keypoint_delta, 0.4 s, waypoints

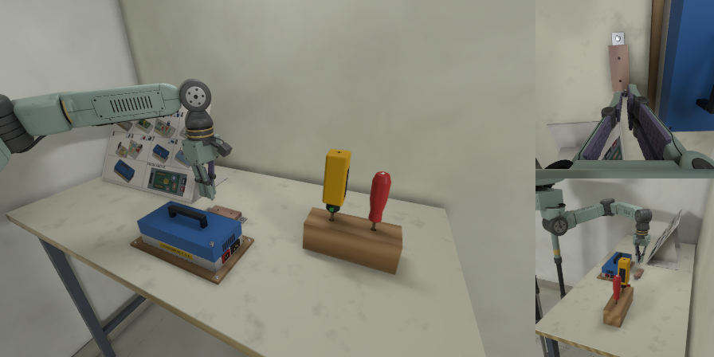R -167 305 574, 0 100 0, -50 0 -87, 8. Base. Camera 1182, -1 43 90, 100 3 0

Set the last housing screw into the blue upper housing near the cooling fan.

R431464474494500493504499506 B500500500
